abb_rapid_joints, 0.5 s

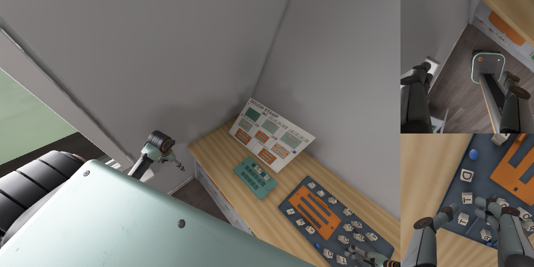R joints -29 61 77 69 -55 -15, 264 -606 71, 0 0 -100, 100 2 0, 29, tips 0 -24 146, 12 22 147, -12 22 146. L joints -17 17 122 17 -104 99, 321 289 154, 0 0 -100, 0 -100 0, 126, tips 0 75 145, 12 -74 147, -12 -74 147. Torso joints 892. Base. Camera 118 27 844, 54 23 -81, 39 -92 0
T_ROB_R: MoveAbsJ [-29.1,61.5,77.4,68.9,-55.4,-14.5], vmax, fine, tool0;
T_ROB_R: g_MoveTo 28.7;
T_ROB_R: Set_thumb [0.0,-23.6,145.5];
T_ROB_R: Set_index [11.5,22.5,146.7];
T_ROB_R: Set_middle [-11.5,21.9,146.2];
T_ROB_L: MoveAbsJ [-16.7,17.3,122.2,17.2,-104.1,99.4], vmax, fine, tool0;
T_ROB_L: g_MoveTo 126.1;
T_ROB_L: Set_thumb [0.0,75.1,145.5];
T_ROB_L: Set_index [11.5,-74.1,146.5];
T_ROB_L: Set_middle [-11.5,-74.1,146.5];
Set_torso [892.1];
Set_base [0.0,0.0,0.0];

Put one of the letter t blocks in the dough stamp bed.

T_ROB_R: MoveAbsJ [-27.6,59.7,76.3,67.3,-56.0,-15.3], vmax, fine, tool0;
T_ROB_R: g_MoveTo 28.8;
T_ROB_R: Set_thumb [0.0,-23.3,145.4];
T_ROB_R: Set_index [11.5,22.6,146.7];
T_ROB_R: Set_middle [-11.5,22.0,146.2];
